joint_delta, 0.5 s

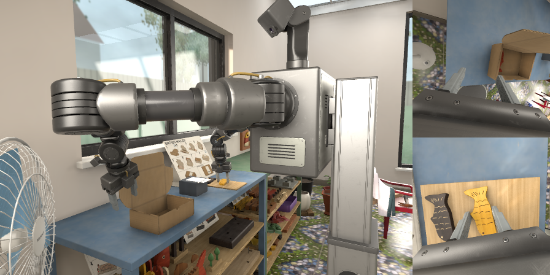R joints 83 37 -124 46 -59 2 5, 609 -574 25, 6 -32 -95, -98 -19 0, 47. L joints 90 53 -99 111 -54 -4 -37, 535 257 161, 25 -37 -89, -9 -93 36, 69. Torso joints 775. Base. Camera -152 871 447, 52 -85 -10, -86 -52 -1

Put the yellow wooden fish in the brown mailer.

R533520504543477486499485 L500501500501500499500500
